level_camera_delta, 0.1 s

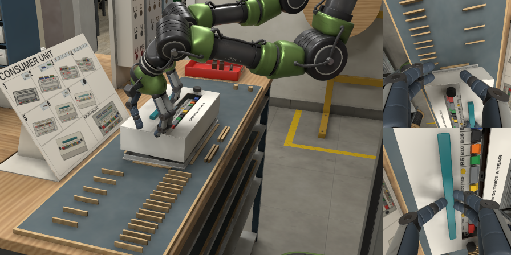R -70 504 1286, 11 99 -3, 94 -11 -31, 9, tips 0 -8 142, 12 17 146, -12 18 146. L -92 480 1058, 1 100 1, -83 0 55, 45, tips 0 31 146, 12 -30 147, -12 -30 146. Base. Camera 1509, 1 41 91, 100 -1 0

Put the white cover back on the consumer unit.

R500499500500500499491t500531480i500463478m500463478 L500500500500500500501t500501499i500500500m500500500 B500500500
